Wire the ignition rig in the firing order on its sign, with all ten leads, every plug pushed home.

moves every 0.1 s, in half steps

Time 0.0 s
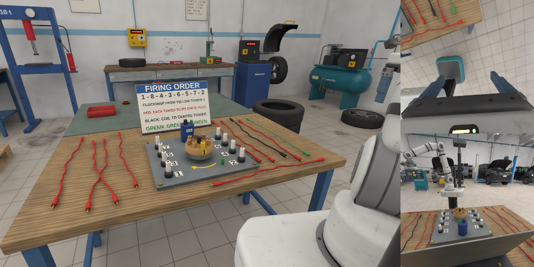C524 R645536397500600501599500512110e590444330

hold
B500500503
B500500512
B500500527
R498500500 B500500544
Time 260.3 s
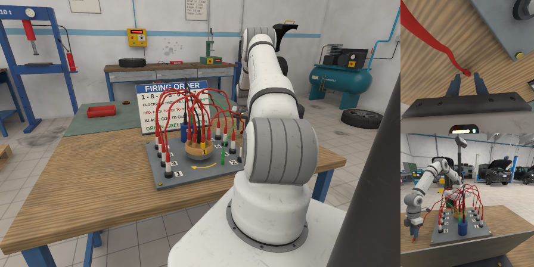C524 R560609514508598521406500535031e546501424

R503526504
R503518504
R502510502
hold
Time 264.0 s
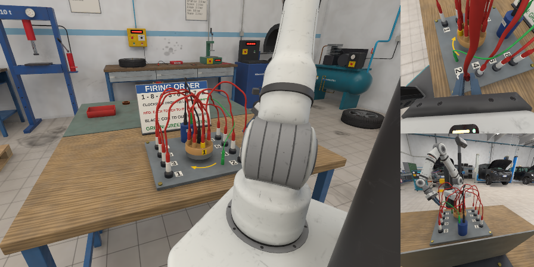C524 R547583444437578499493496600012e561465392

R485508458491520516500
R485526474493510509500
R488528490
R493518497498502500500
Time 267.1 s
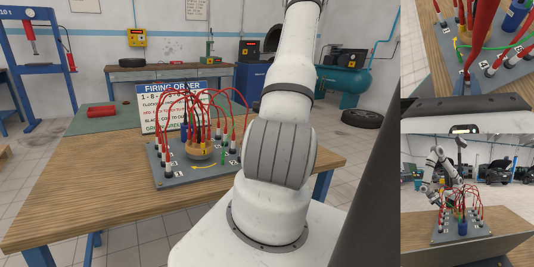C524 R545594439433575500500500600012e565470397

R500496502502502500509
hold
hold
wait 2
R506492499
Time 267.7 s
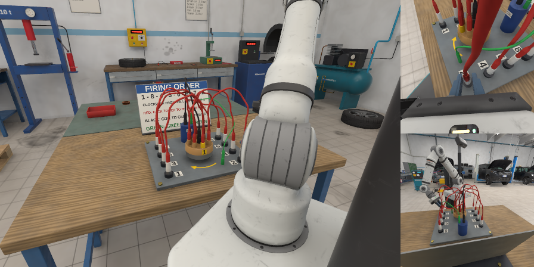C524 R545594439434575501500499600021e565469397

R516478499
R531462493
R546448482500498500500
R557442464
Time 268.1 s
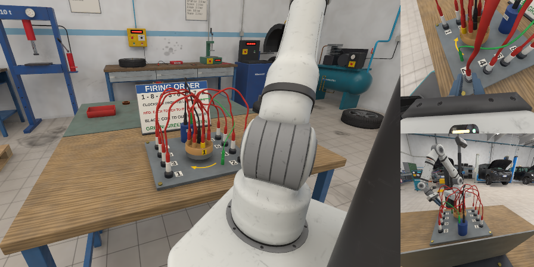C524 R551586438434575501500499600021e566466391

R561440443498498500500
R548432457
R525416504
R512404536500500500533
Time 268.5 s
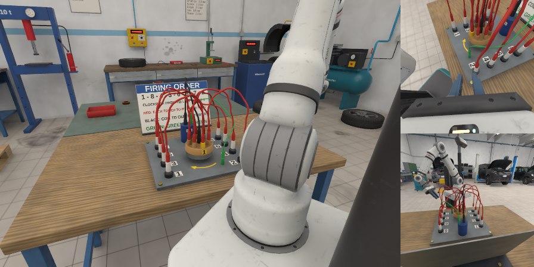C524 R561571431433575500499499600021e566458380

R511396541
R514404532
R508426525
R503454520
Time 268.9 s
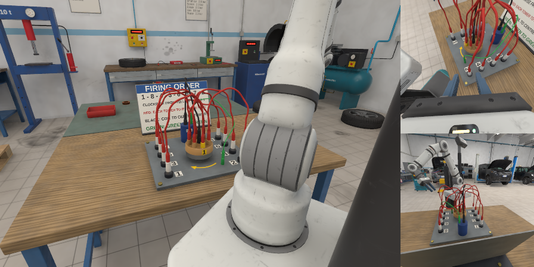C524 R563552438434575500499499600044e562454374

R502474512
R503486504502502500500
hold
hold
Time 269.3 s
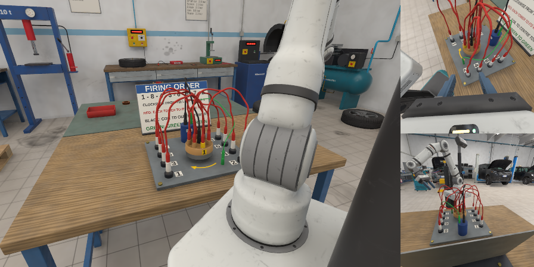C524 R564548439434575501500499600054e561453373

hold
hold
hold
hold
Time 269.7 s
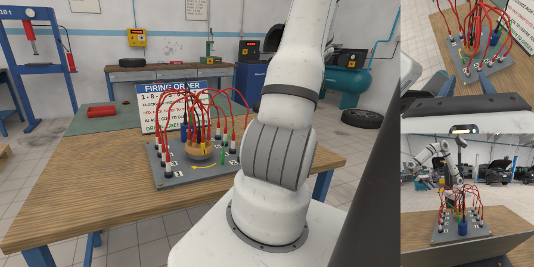C524 R564548439434575501500499600054e561453373

hold
hold
hold
hold
